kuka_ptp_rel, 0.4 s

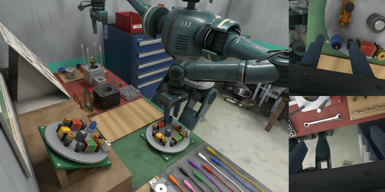R joints -14 121 29 117 -58 87 -143, 356 -322 259, 0 0 -100, 0 -100 0, 110. L joints 100 64 -113 130 -96 76 -23, 338 240 54, 0 0 -100, 100 0 0, 45. Torso joints 349. Base. Camera 805 614 525, -54 -64 -54, -78 62 5

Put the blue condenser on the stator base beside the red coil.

L: PTP_REL {A1 3.64, A2 0.94, A3 3.14, A4 0.88, A5 5.21, A6 4.09, A7 -0.82}
